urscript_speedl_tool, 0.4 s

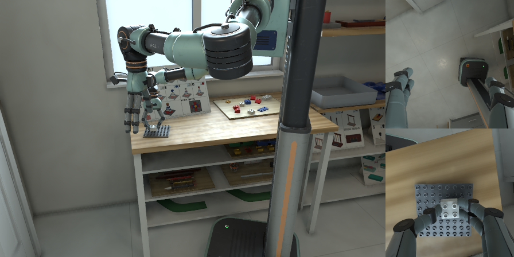R -203 674 1446, 0 99 -14, -100 0 -3, 25, tips 0 -21 144, 12 21 146, -12 21 146. L -158 382 879, 0 100 0, 23 0 97, 126, tips 0 75 145, 12 -74 147, -12 -74 147. Base. Camera 717, 0 43 90, 100 1 0

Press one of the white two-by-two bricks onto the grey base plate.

speedl(in_tool([-0.009, -0.006, -0.009, -0.01, 0.00, 0.02]), a=5) # right
rq_move(234) # right
set_thumb([0.000, -0.003, 0.005]) # right
set_index([0.000, 0.000, 0.000]) # right
set_middle([0.000, 0.000, 0.000]) # right
speedl(in_tool([0.000, 0.000, 0.000, 0.00, 0.00, 0.00]), a=5) # left
rq_move(0) # left
set_thumb([0.000, 0.000, 0.000]) # left
set_index([0.000, 0.000, 0.000]) # left
set_middle([0.000, 0.000, 0.000]) # left
set_base([0.000, 0.000, 0.000])
